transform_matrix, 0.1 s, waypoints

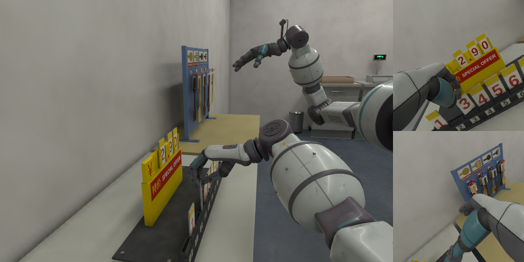R 519 -588 445, 72 37 -58, 43 -90 -5, 119, tips 21 -14 152, 30 130 154, 6 130 155. L 755 -80 122, 39 -13 -91, -87 28 -41, 0, tips 26 -68 145, 30 -84 157, 6 -80 154. Camera 820 615 482, -5 -96 -27, -100 6 -2
right matrix: 0.546 0.426 0.721 0.519 0.211 -0.903 0.373 -0.588 0.810 -0.052 -0.584 0.445; gripper: 0.119; thumb: 0.021 -0.014 0.152; index: 0.030 0.130 0.154; middle: 0.006 0.130 0.155
left matrix: -0.308 -0.867 0.393 0.755 -0.952 0.277 -0.134 -0.080 0.007 -0.415 -0.910 0.122; gripper: 0.000; thumb: 0.026 -0.068 0.145; index: 0.030 -0.084 0.157; middle: 0.006 -0.080 0.154

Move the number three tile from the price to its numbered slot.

right matrix: 0.547 0.426 0.721 0.519 0.211 -0.903 0.373 -0.588 0.810 -0.052 -0.584 0.445
left matrix: -0.302 -0.870 0.389 0.756 -0.953 0.273 -0.129 -0.080 0.006 -0.410 -0.912 0.118; gripper: 0.001; thumb: 0.030 -0.084 0.136; index: 0.030 -0.068 0.153; middle: 0.006 -0.072 0.151
